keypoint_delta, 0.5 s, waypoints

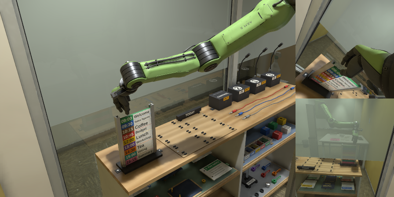R -122 437 881, 10 97 22, -60 -11 79, 16, tips 15 32 124, 24 62 125, 6 62 125, -10 40 66. Base. Camera 698, -3 41 91, 100 7 0

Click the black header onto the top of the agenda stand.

R634507488453504516435481527t500494500i500507500m500506500r500500500 B500500500
